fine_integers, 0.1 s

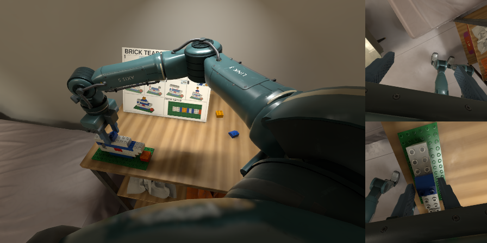R 514 -75 119, 0 0 -100, 62 -78 0, 43. L 452 363 296, 0 0 -100, 0 -100 0, 110. Base. Head -39 46. Camera 91 -51 545, 54 -44 -72, -63 -78 0
51387,-7517,11904,-29621,-10320,18,4265,45160,36283,29588,-31415,-15,22,11000,0,0,0,-6804,8050

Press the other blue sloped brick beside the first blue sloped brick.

51377,-7559,12598,-29530,-10575,17,4325,45210,36265,29709,-31417,-7,5,11000,3,1,0,-6778,8049
